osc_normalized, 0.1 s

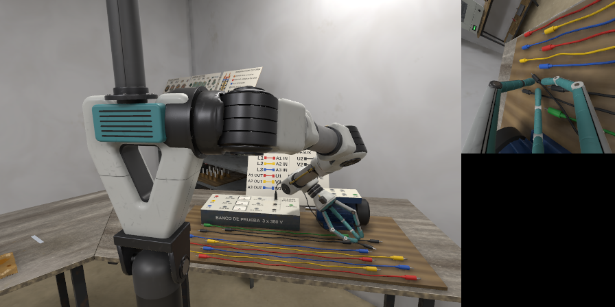R 529 -504 942, -37 -68 -63, 30 56 -77, 16, tips 0 -15 199, 13 7 199, -12 7 199. Base. Camera -462 -307 1461, 94 26 -21, 26 -97 -3

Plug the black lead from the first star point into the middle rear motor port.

[0.004, 0.000, -0.022, 0.000, 0.000, 0.000, 0.94, 0.000, -0.052, 0.013, 0.065, 0.039, 0.021, -0.065, 0.039, 0.021, 0.000, 0.000, 0.000]
